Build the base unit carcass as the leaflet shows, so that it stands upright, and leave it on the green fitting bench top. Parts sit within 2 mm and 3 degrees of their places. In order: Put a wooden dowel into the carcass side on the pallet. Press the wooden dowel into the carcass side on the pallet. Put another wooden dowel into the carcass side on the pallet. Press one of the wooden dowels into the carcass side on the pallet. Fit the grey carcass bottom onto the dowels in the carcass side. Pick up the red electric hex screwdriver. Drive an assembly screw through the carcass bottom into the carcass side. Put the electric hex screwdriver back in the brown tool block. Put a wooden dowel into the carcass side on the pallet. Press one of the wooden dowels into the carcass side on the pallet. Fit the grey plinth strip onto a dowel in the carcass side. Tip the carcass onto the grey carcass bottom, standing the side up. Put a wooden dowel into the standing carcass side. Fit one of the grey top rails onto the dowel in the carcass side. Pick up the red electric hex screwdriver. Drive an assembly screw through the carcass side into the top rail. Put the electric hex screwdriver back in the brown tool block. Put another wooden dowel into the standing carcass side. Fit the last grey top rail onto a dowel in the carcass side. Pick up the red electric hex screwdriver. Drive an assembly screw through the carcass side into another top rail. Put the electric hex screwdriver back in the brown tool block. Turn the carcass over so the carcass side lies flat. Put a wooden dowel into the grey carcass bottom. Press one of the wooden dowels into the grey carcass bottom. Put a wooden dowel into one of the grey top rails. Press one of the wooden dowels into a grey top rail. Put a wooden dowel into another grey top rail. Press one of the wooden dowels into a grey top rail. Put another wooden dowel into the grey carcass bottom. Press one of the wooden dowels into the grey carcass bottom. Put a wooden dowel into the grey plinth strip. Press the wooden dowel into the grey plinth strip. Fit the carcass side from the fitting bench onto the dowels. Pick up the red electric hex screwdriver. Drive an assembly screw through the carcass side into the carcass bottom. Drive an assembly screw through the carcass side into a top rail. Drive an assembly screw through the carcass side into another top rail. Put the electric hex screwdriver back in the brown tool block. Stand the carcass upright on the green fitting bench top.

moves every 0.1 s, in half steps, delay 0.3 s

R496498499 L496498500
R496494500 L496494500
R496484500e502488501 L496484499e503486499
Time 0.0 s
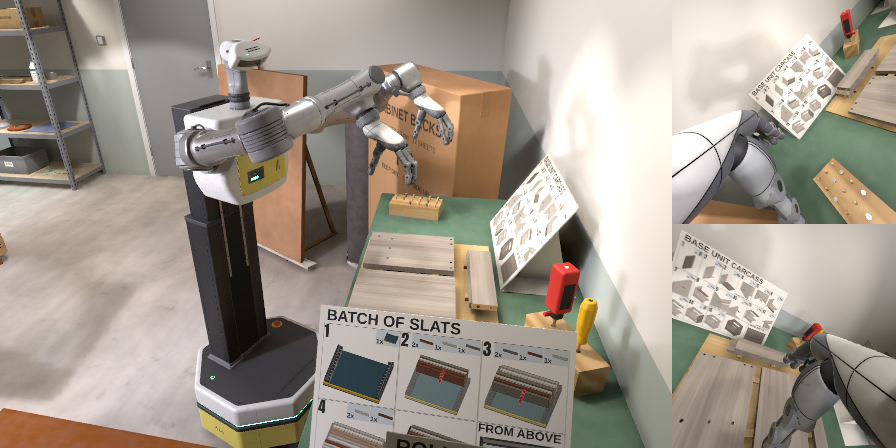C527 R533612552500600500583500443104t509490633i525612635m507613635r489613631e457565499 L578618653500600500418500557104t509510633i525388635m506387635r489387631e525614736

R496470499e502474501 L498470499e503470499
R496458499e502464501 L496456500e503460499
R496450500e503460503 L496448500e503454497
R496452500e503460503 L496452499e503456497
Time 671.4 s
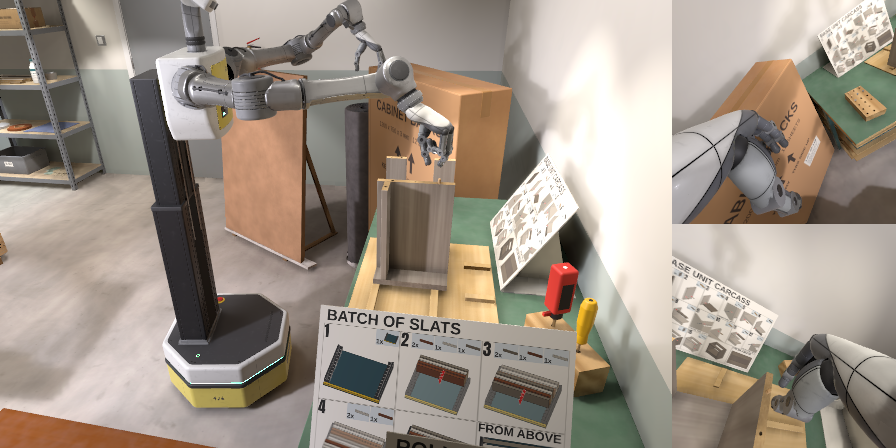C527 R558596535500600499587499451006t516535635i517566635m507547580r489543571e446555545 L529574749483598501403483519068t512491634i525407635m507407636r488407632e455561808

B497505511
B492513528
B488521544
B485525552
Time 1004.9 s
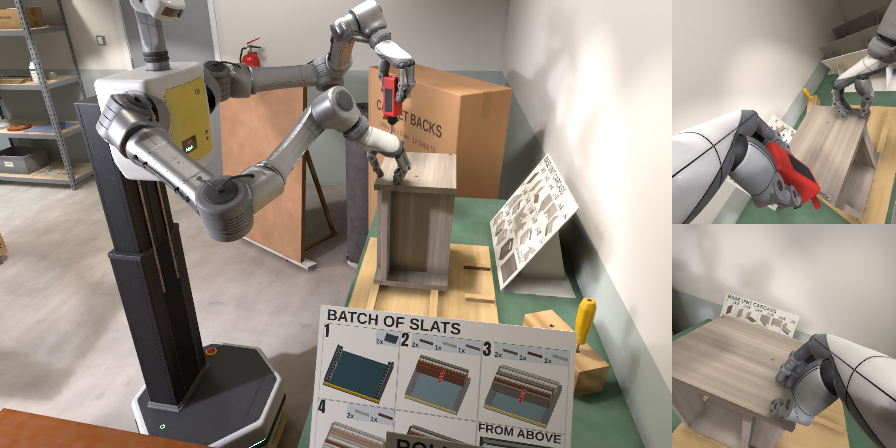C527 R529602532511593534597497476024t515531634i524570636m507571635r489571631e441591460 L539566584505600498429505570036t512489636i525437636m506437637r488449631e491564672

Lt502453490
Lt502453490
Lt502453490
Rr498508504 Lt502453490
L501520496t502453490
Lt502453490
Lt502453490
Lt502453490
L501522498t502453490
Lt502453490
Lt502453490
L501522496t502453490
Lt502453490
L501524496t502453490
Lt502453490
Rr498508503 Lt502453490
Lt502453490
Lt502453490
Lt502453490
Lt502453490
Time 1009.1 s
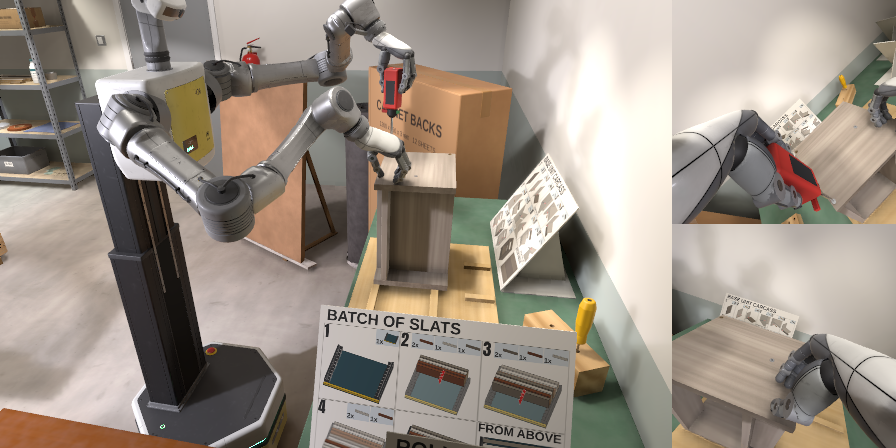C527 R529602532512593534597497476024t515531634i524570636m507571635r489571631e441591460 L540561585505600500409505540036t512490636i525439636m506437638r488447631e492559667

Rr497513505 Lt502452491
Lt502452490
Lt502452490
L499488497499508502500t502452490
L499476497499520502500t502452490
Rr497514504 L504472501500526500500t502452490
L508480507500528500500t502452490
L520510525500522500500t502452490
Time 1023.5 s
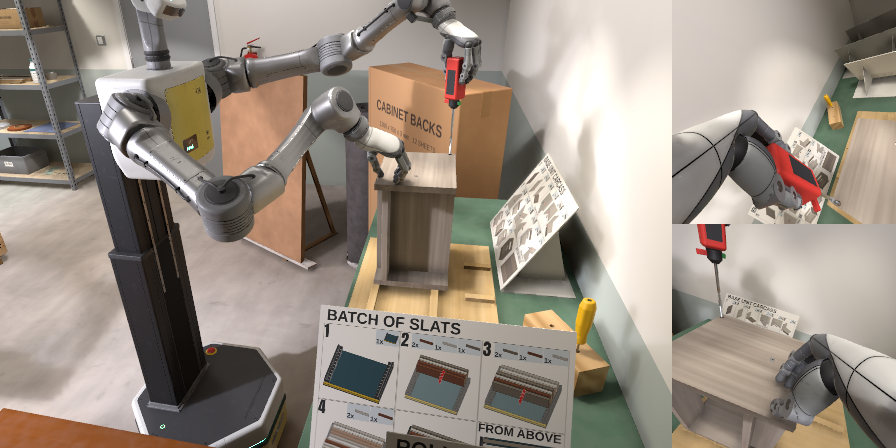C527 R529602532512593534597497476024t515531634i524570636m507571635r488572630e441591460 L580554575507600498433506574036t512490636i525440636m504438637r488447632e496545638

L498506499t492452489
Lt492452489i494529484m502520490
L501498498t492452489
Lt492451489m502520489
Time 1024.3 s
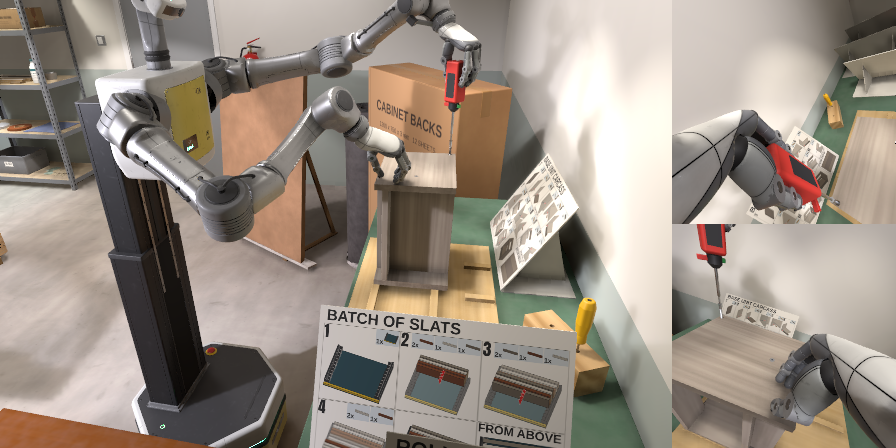C527 R529602532512593534597497476024t515531634i524570636m507571635r489571631e441591460 L580556575507600498433506574035t512491636i526441636m511438637r488447632e496546639

L501506498t491451489m504521488
L499506497t491451489m501519490
L499508497t491451489m500518491
L499508497t491451489m499517492
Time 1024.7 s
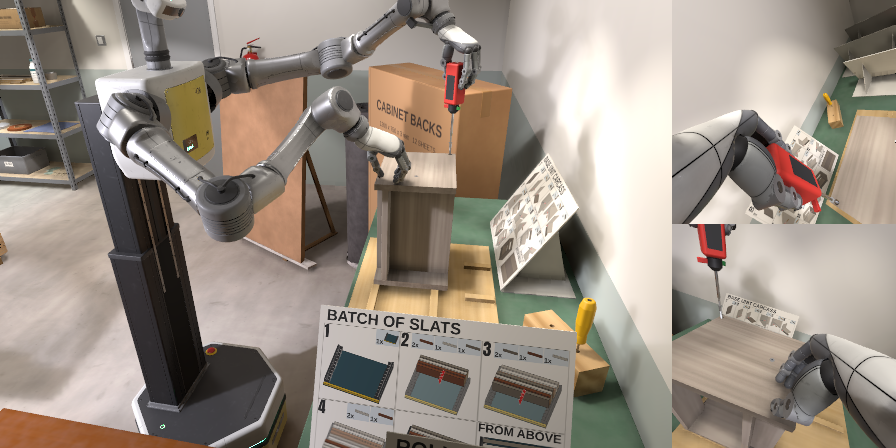C527 R529602532512593534597497476024t515531634i524570636m507571635r489571631e441591460 L580557575507600498433506574036t512491636i526440636m505438637r488446631e496548639

L501508498t492451489i493527485m495513494
Rr497511504 L501512498t492451490i493528485m497516493
L503514499t492451490
L503518499t492452490m498517492
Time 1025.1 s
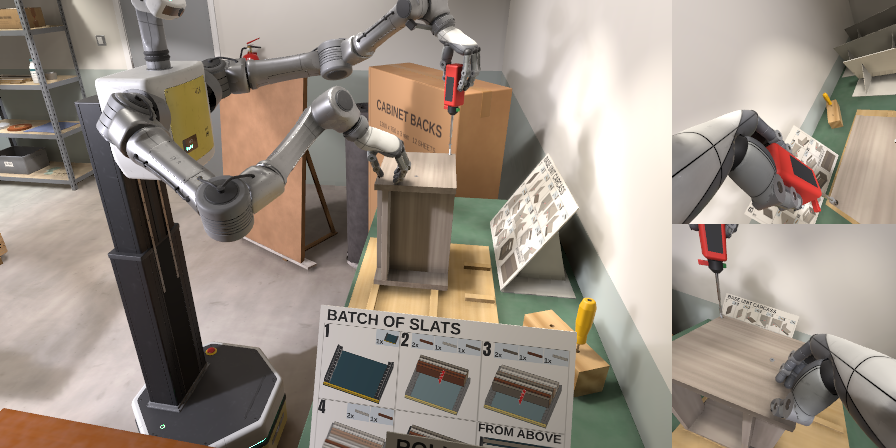C527 R529602532512593534597496476024t515531634i524570636m507571635r489572632e441591460 L580558575507600498433507574035t512491636i526440636m508438637r488446631e496548639

L503518499t492452489i494529484m500518491
L503520499t492452490
Rr497510504 L503520499t492451489m499517491
L503520499t493451489m496514493
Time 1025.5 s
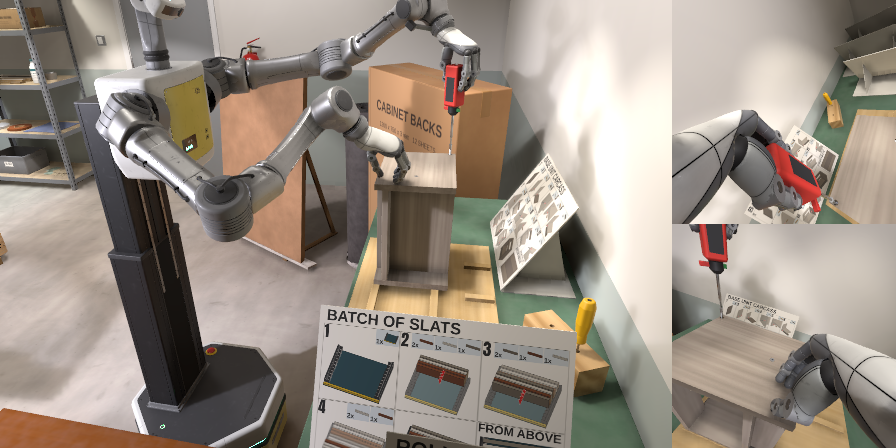C527 R528602532512593534597496476024t515531634i524570636m507571635r489572632e441591460 L580558575507600498432507573035t512491636i525440636m507438637r488446631e496549639

Rr497509504 L503520499t493451490
L503520499t493451490m497515493
L503520499t493451490m499516492
L504520500t493451490m499517492
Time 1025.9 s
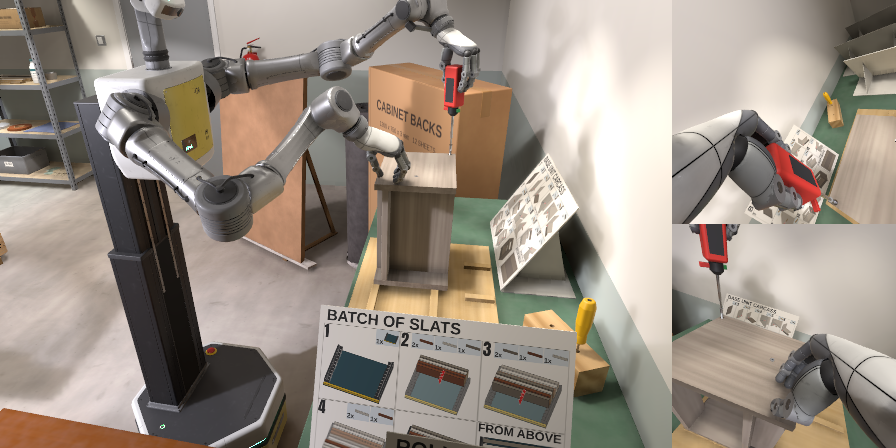C527 R528602532512593534597496476024t515531634i524570636m507571635r489572632e441591460 L580559575508600498432507573035t512491636i525440636m507438637r488446631e496549639

Rr498509503 Lt493451490r501501500
L503518499t493451490m498516493
L501518498t493451490m499516492
L501518498t493451490
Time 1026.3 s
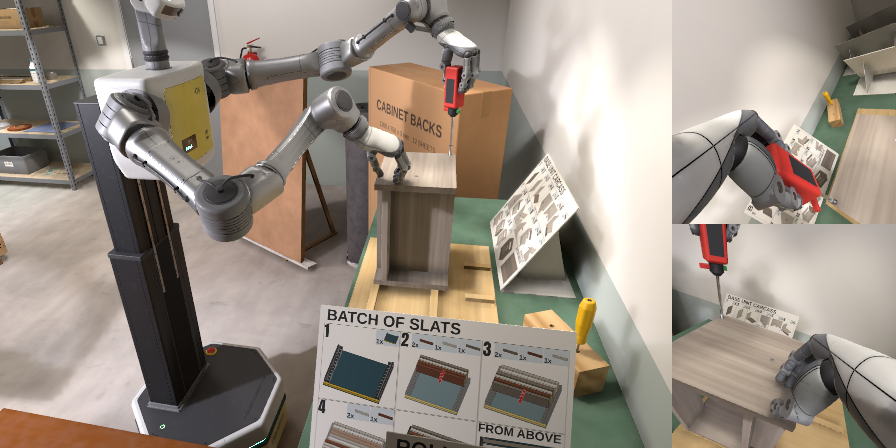C527 R529602532512593534597496476024t515531634i524570636m507571635r489572632e441591460 L580559575507600498432506573036t512491636i525440636m507438637r488447631e496549639

Rr498508504 L503518499t493451490
Lt493451490
Lt493451490
L501516498t493451490i495528485
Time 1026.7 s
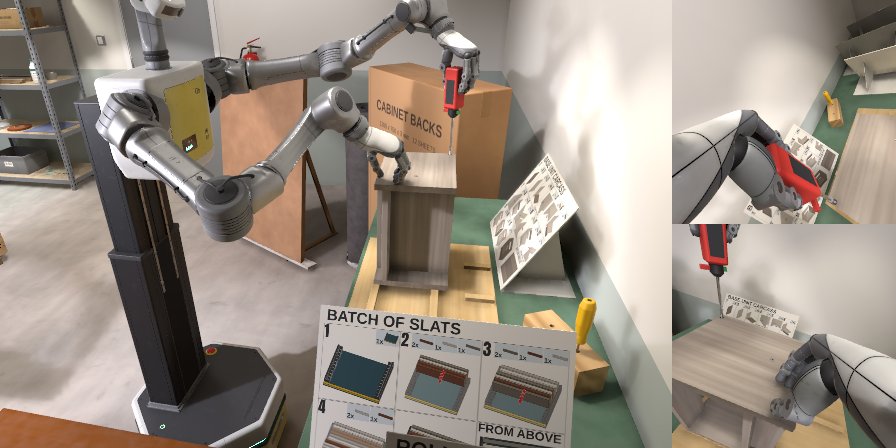C527 R529602532512593534597496476024t515531634i524570636m507571635r489572631e441591460 L580560575507600498432506573036t512491636i525440636m507439637r489447632e496550640

L501516498t494451490r500501499
L500516500t494451490
Lt494451490
L501516498t494451490
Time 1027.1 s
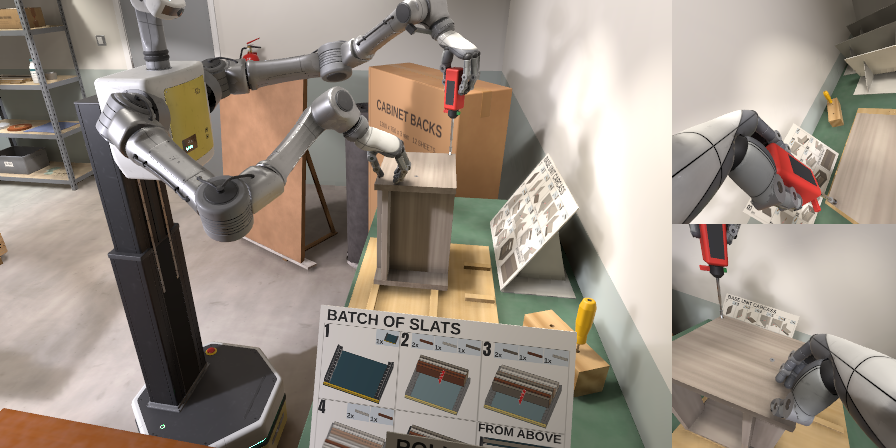C527 R529602532512593534597496476024t515531634i524570636m507571635r489572631e441591460 L580561574507600498432506573035t512491636i525440636m507439637r489447632e497550640

Lt494451490
Rr497508504 Lt494451490
L501516498t494451490
Lt494451490
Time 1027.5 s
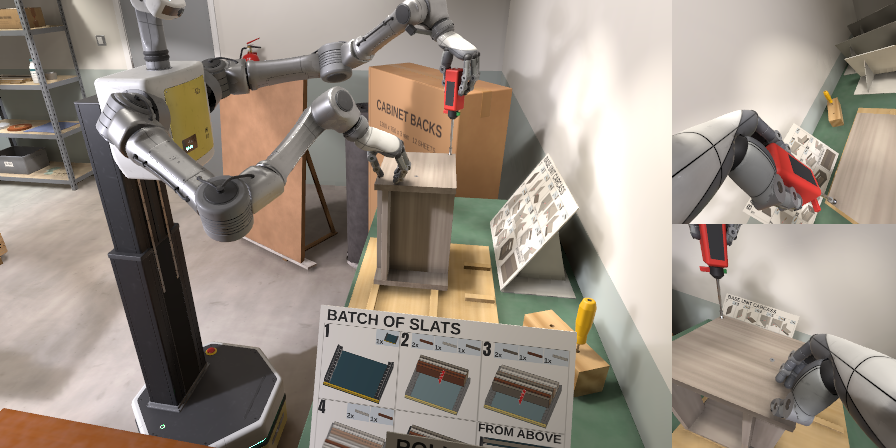C527 R529602532512593534597496476024t515531634i524570636m507571635r489572631e441591460 L580561575507600498431506572035t512491636i525440636m507439637r489447631e497551640

Lt494451490
Lt494451490
L501516498t494451490
Lt494451490
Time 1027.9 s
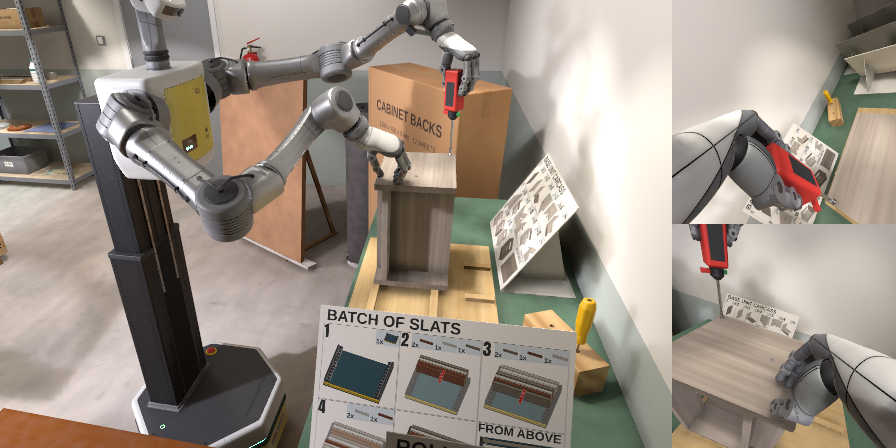C527 R529602532512593534597496476024t515531634i524570636m507571635r488572631e441591460 L580561575507600498431506572035t512491636i525440636m507439637r489447631e497551640

Lt495451490
Rr498508503 Lt495451490
L502516501t495451490
Lt495451490
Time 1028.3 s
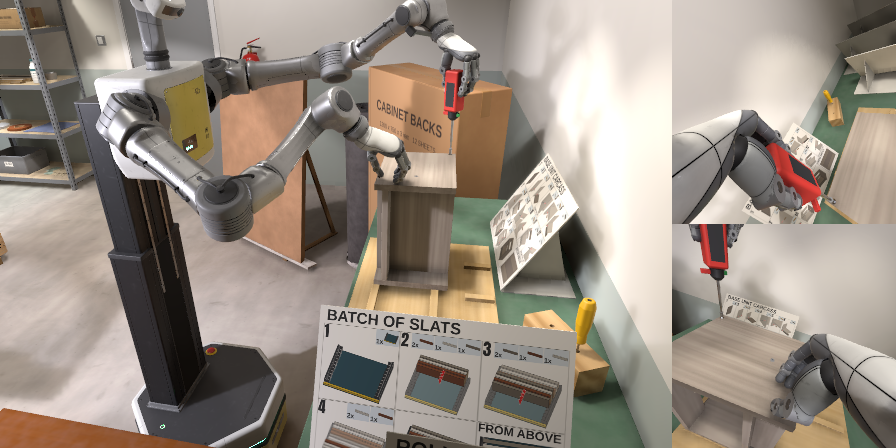C527 R529602532512593534597496476024t515531634i524570636m507571635r488572631e441591460 L580562574507600498431506572035t512491636i525440636m507439637r489447631e497551640

L501516498t495451490
Lt495451490
Rr498507504 L501516498t495451490
Lt495451490
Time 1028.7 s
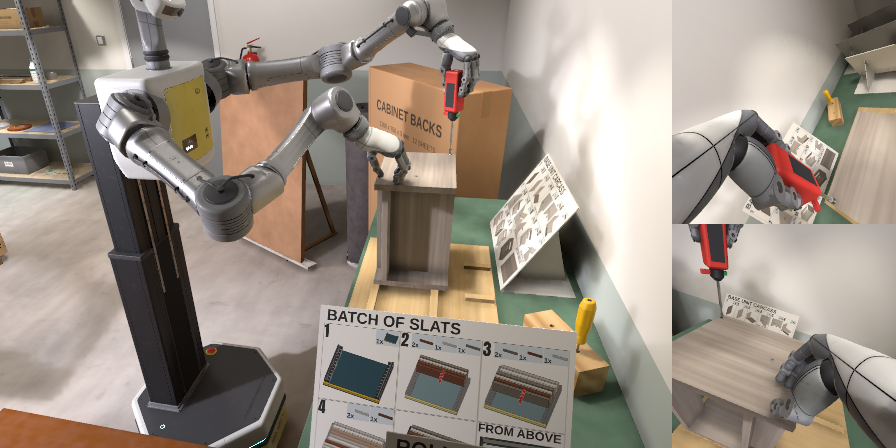C527 R529602532512593534597496476024t515531634i524570636m507571635r489572631e441591460 L580562575507600498431506572035t512491636i525440636m507439637r489447631e497552641

L501516498t495451490i494527485
L501516498t495451490
Lt495451490
L500516500t496451490i494526486
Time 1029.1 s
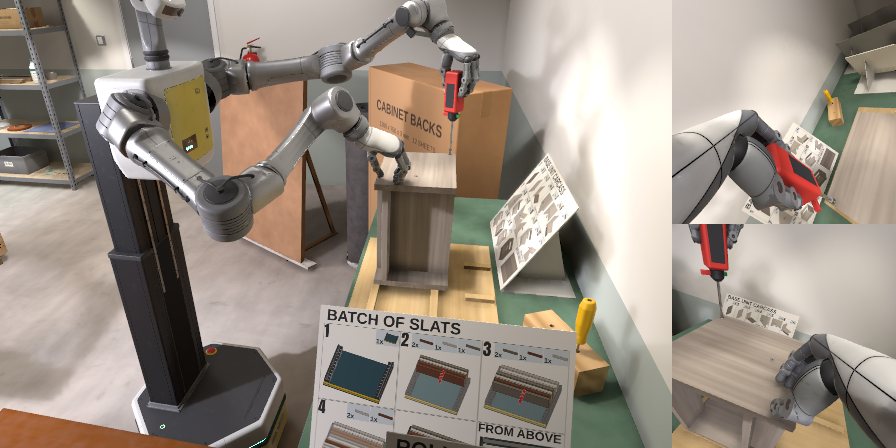C527 R529602532512593534597496476024t515531634i524570636m507571635r489572631e441591460 L580562574507600498431506572035t512491636i525440636m507439637r489447631e497552641

L500516500t496451490
L501516498t496451490
L501516498t496452490i494528485
L501518498t496452490
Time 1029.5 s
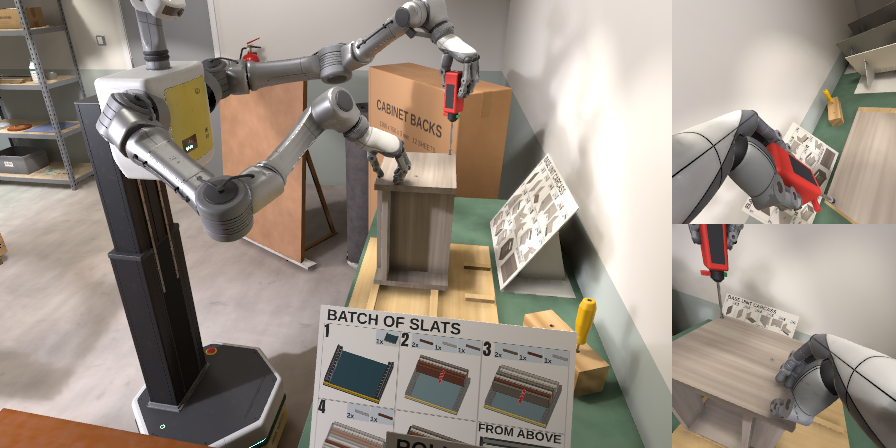C527 R529602532512593534597496476024t515531634i524570636m507571635r489572631e441591460 L580563575507600498431506572036t512491636i525439636m507439637r489447631e497552641

Lt496452490
Lt496451490i494527486
L501518498t496451490
Lt496451490
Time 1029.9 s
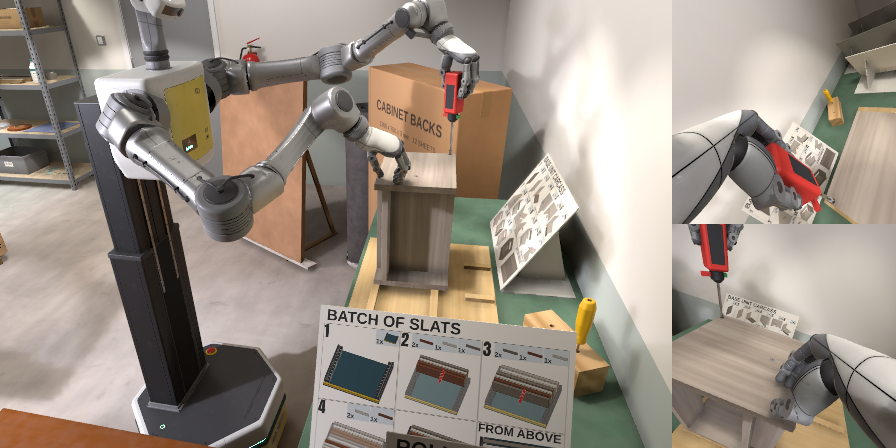C527 R529602532512593534597496476024t515531634i524570636m507571635r489572631e441591460 L580563575507600498431506572035t512491636i526440636m507439637r489447631e497552641

L503518499t496451490
Lt496452490
L501518498t497451490
Rr498507503 L501518498t497451490
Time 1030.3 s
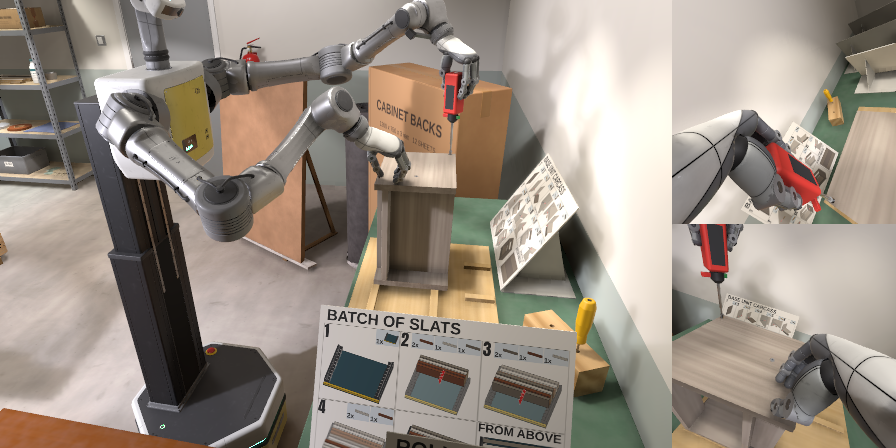C527 R529602532512593534597496476024t515531634i524570636m507571635r489572631e441591460 L580563575507600498431506572036t512491636i525439636m507439637r489447631e497553641

L501518498t497451490
L501518498t497452490
L501518498t497452490
L501518498t497451491
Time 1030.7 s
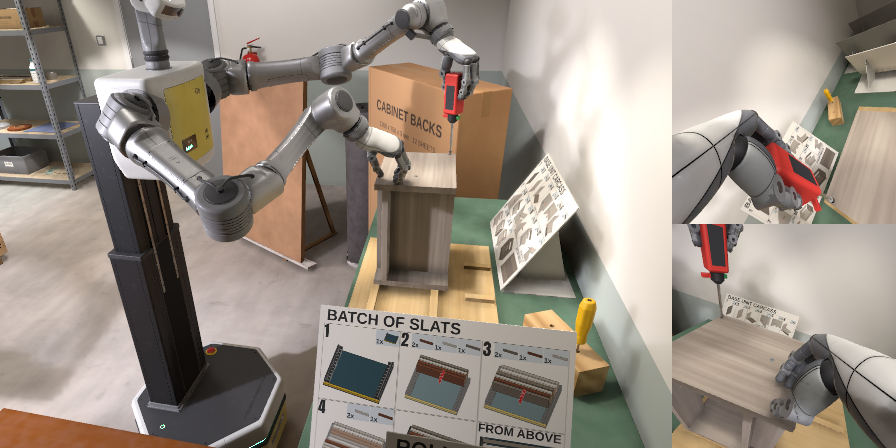C527 R529602532512593534597496476024t515531634i524570636m507571635r489572631e441591460 L580564575507600498431506572036t512491636i525439636m507439637r489447631e497553641

L501518498t497451491
Rr498506504 L501518498t497451491
L501518498t497451490
L501520498t497452490
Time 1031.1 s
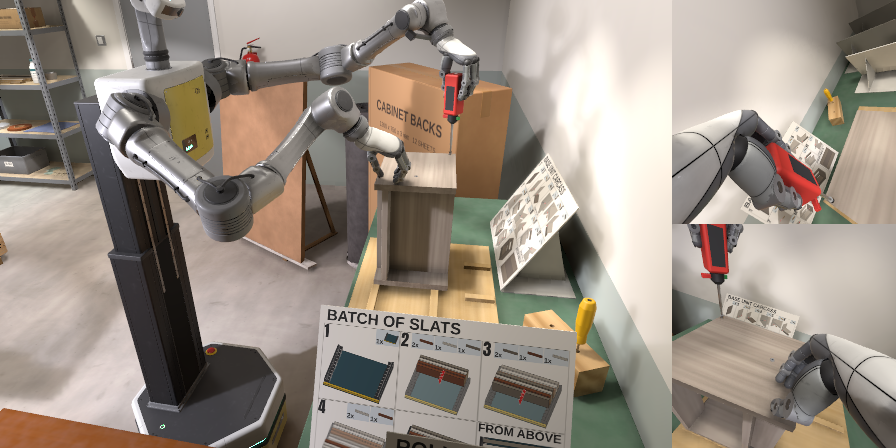C527 R529602532512593534597496476024t515531634i524570636m507571635r489572631e441591460 L580564575507600498430506572036t512491636i525439636m507439637r489447631e497553641

Lt498452490
Lt498451490
L503520499t498451490
Lt498452490
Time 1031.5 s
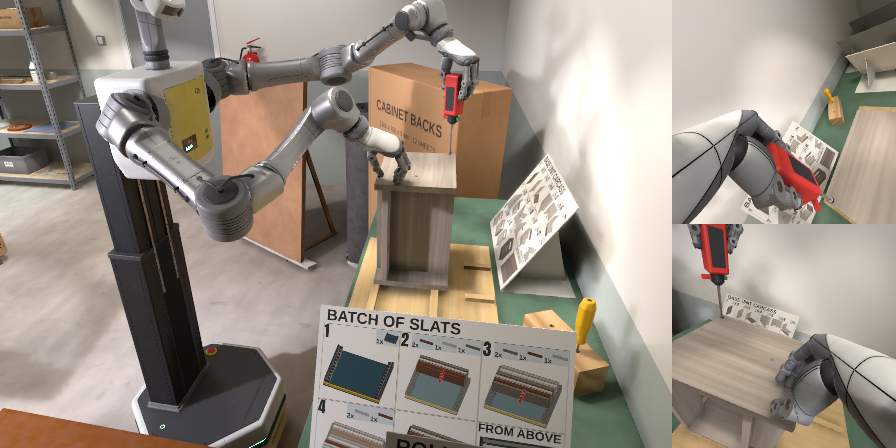C527 R529602532512593534597496476024t515531634i524570636m507571635r489571632e441591460 L580565575507600498430506571036t512491636i525439636m507439637r489447631e497553641

Rr498507503 Lt498451490
L501520498t498451490
Lt498451490
Lt498451490
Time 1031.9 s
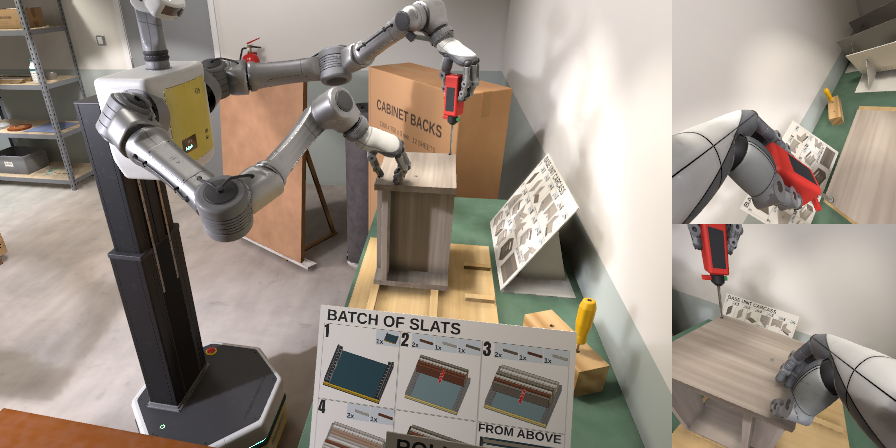C527 R529602532512593534597496476024t515531634i524570636m507571635r489571632e441591460 L580565575507600498430506571036t512490636i525439636m507439637r489447631e497554641

L501520498t498452490
Rr498506503 Lt499451490
Lt499451490
Lt499451490
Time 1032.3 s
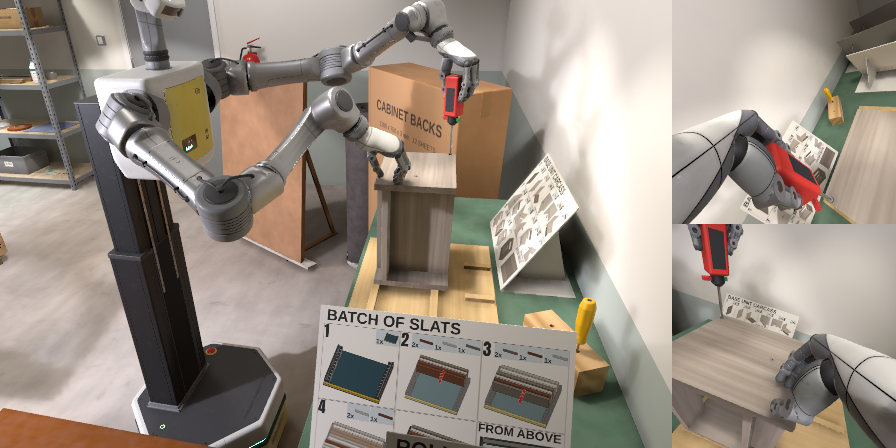C527 R529602532512593534597496476024t515531634i524570636m507571635r489572631e441591460 L580565575507600498430506571036t512490636i525439636m507439637r489447631e497554641

Lt499451490m499515493
Lt499451490
Lt499452490
Lt499452490i494528485
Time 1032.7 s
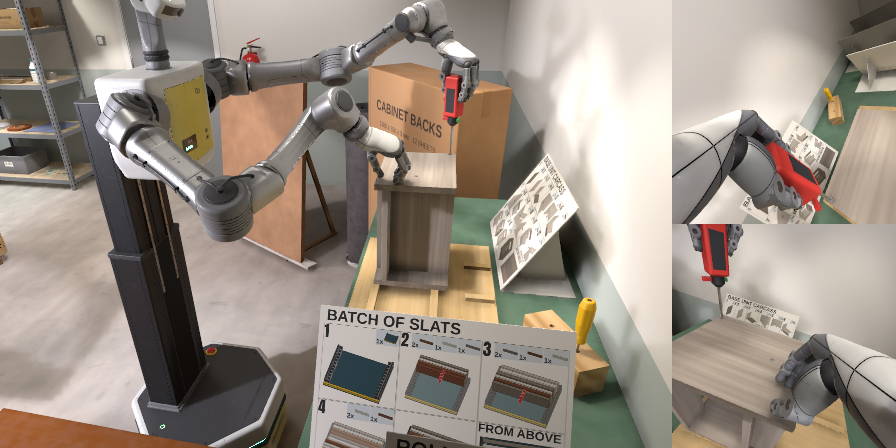C527 R529602532512593534597496476024t515531634i524570636m507571635r489571631e441591460 L580566575507600498430506571036t512490636i525439636m506439637r489447631e497554642

Lt499452490
Lt499452490
Lt499451491i494528486
Lt499451491
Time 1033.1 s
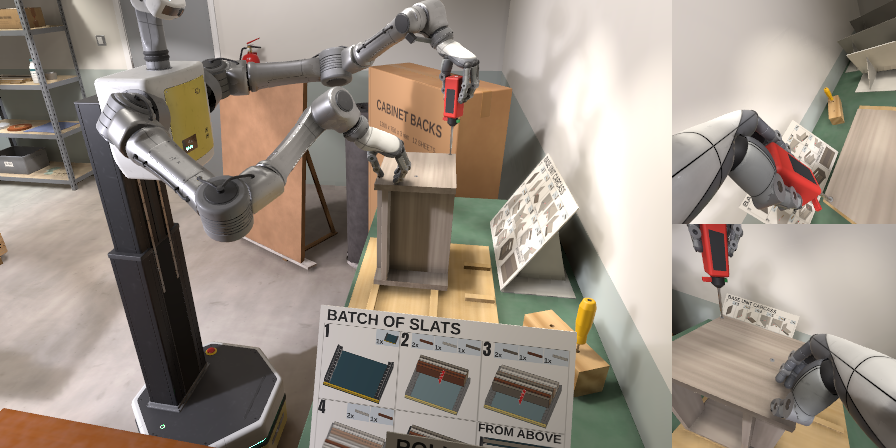C527 R529602532512593534597496476024t515531634i524570636m507571635r489571631e441591460 L580566575507600498430506571036t512490636i526439636m506439637r489447631e497554642

Lt499452490i494528485
Lt499452490i494530484
Lt499453490m500516492
Lt499452490
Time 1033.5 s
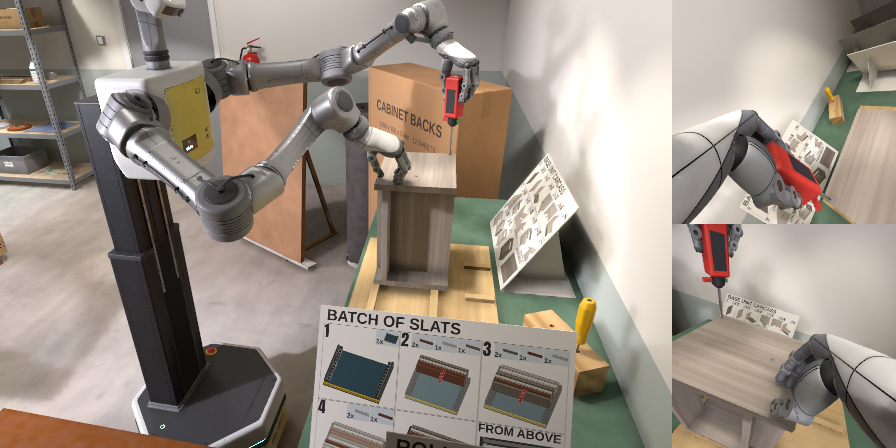C527 R529602532512593534597496476024t515531634i524570636m507571635r489571631e441591460 L580566575507600498429506570036t512490636i526438636m508438638r489447631e497554642

L501514498t499452490m499516492
L499516497t499452490
Rr498507504 L499516497t499452490
Lt500452490
Lt500452490
Lt500452491
L501518498t500452491
Lt500452490
Lt500452491r500499500
Lt500452491m500515493
Lt500452491
L501520498t500452491
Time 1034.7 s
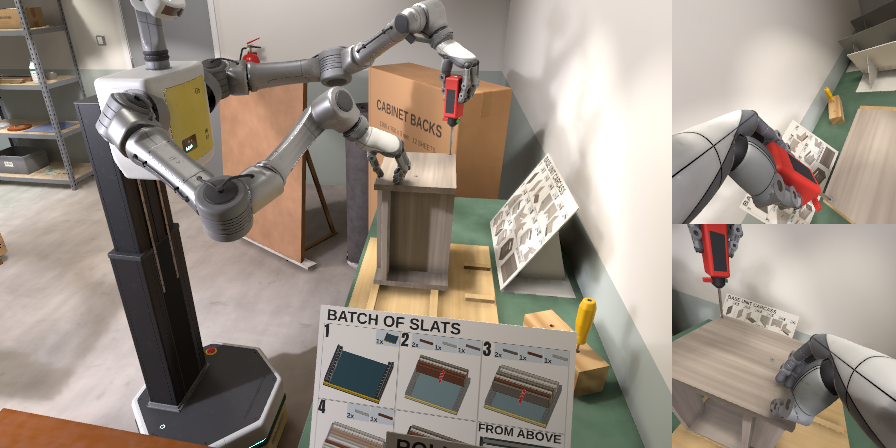C527 R529602532512593534597496476024t515531634i524570636m507571635r489572631e441591460 L580566574507600498430506571036t512490636i526438636m505438638r488447631e497555642

Rr498507503 Lt500452491
Lt500452491
Lt500452491r500499501
Rr498506503 Lt500452490
L503522499t500452490
Lt500452490
Lt500452490
Lt500452490
Lt500452490
Lt500452490
Lt500452490
L500520500502506501500t500452490
L502512501502492501500t500452490
L506506502499478502500t500452490
L505502504500470500500t500452491i493529485
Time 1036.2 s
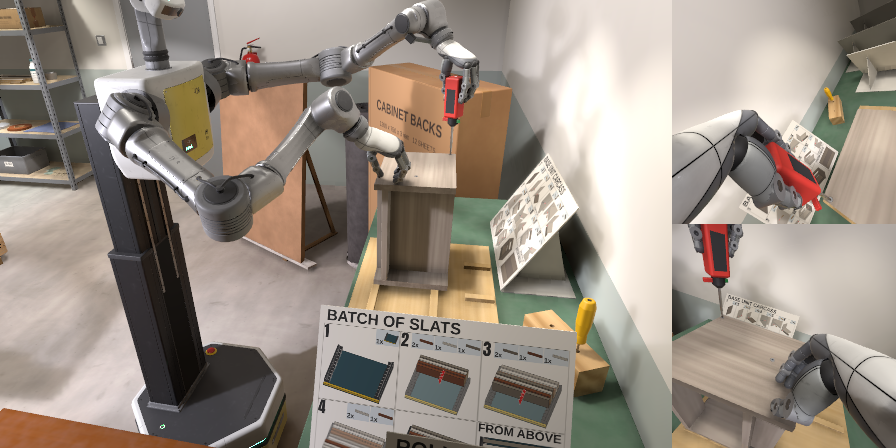C527 R529602532512593534597496476024t515531634i524570636m507571635r489572631e441591460 L580566574507600499429506570036t512490636i526438636m505438638r488447631e497555641

L502500505500466500500t500452490i493528485r500501500
L500496504500468500500t500452490m500516492e499496497
L499494502503472499500t499452490i493527486m500517492
Rr497508504 L499490502503482499500t499453490m500518491
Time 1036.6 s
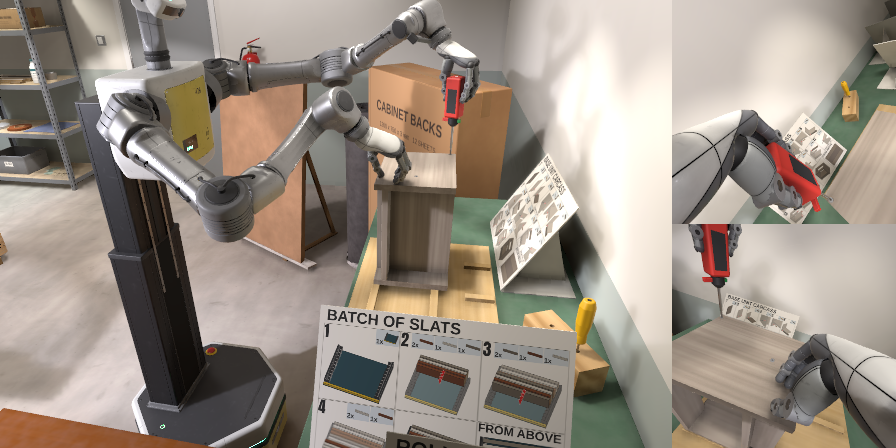C527 R529602532512593534597497476024t515531634i524570636m507571635r489570631e441591460 L581566575506600499415506552036t512490636i527439636m505437638r488446632e497555642

L498486499t499453491m500519491
L498482499500494500500t500453490m499520490
Rr498509505 L499478497t500453490
Rr498510505 L497472497t500453491
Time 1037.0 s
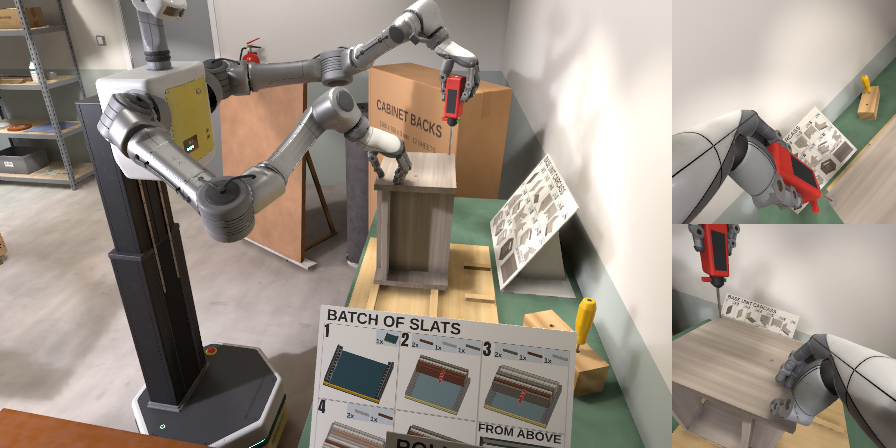C527 R529602532512593534597497476024t515531634i524570636m507571635r488570631e441591460 L581566576507600501410506543036t512490636i526440636m507436638r488447632e497555642

L497468497t502452491i493530483m500523487
Rr499511505 Lt502452490
Rr498511504 Lt502452490
L501506498502496501500t502451490m499521488
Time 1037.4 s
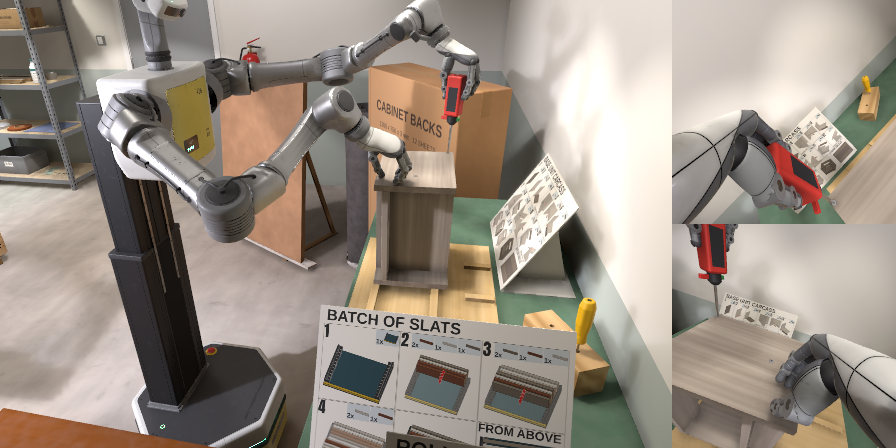C527 R529602532511593534597497477024t515531634i524570636m507571635r489570631e441591460 L581561576507600500409506542036t512490636i526440636m505437638r488447632e497552641

Lt503451490
Lt503451490
R498524499r497510504 L500496500500502500500t503451490i493529484m495521488
R497502501504498506500 L498488499500510500500t503451490
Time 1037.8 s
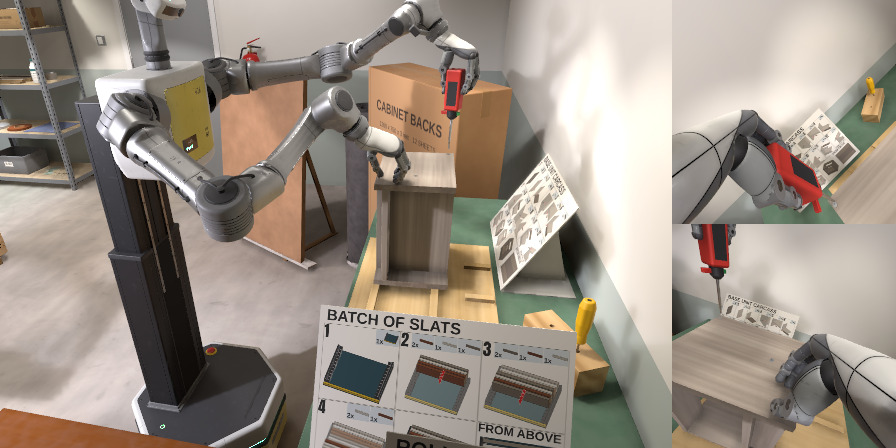C527 R529602532512593534597497476024t515531634i524570636m507571635r489571631e441591460 L581561576507600501408506540035t512490636i526440636m510438638r488447632e497552640

R496476499504494506500 L497478497500518500500t504451490
R495454490503494503500r498509502 L495472496500522500500t504451490
R487440478500494504500r501497498 L493470497500520500500t504451491
R473442453493492506500r502492497 L489474500500516500500t504451491m499521489
